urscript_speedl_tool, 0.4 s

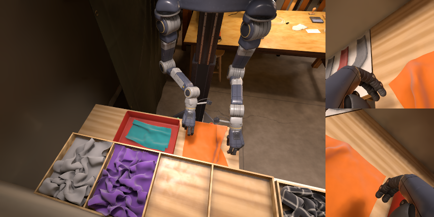R 113 908 519, 0 100 0, -18 0 -98, 60, tips 15 9 125, 24 84 125, 7 84 125, -10 40 66, -21 39 60. L 321 920 389, 1 100 0, 1 0 100, 29, tips 15 -25 124, 23 -69 125, 6 -69 126, -10 -40 67, -22 -39 59. Base. Camera 1017, -6 80 60, 100 7 0

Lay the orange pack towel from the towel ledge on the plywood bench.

speedl(in_tool([-0.010, 0.064, -0.002, -0.04, -0.01, 0.08]), a=5) # right
rq_move(95) # right
set_thumb([0.000, 0.000, 0.000]) # right
set_index([0.000, 0.000, 0.000]) # right
set_middle([0.000, 0.000, 0.000]) # right
set_ring([0.000, 0.000, 0.000]) # right
set_little([0.000, 0.000, 0.000]) # right
speedl(in_tool([0.032, -0.102, 0.002, 0.05, 0.01, -0.22]), a=5) # left
rq_move(177) # left
set_thumb([0.000, 0.000, 0.000]) # left
set_index([0.000, 0.000, 0.000]) # left
set_middle([0.000, 0.000, 0.000]) # left
set_ring([0.000, 0.000, 0.000]) # left
set_little([0.000, 0.000, 0.000]) # left
set_base([0.000, 0.000, 0.000])
